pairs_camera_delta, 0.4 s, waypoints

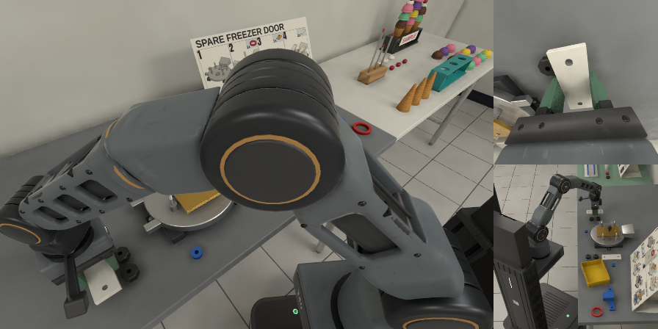R -278 192 476, -2 70 72, -78 44 -44, 43. Base. Camera 529, 2 -70 -71

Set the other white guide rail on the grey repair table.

position x=-17 y=+47 z=+6 rotation rx=-0.2 ry=-0.3 rz=+0.2 grip=-10
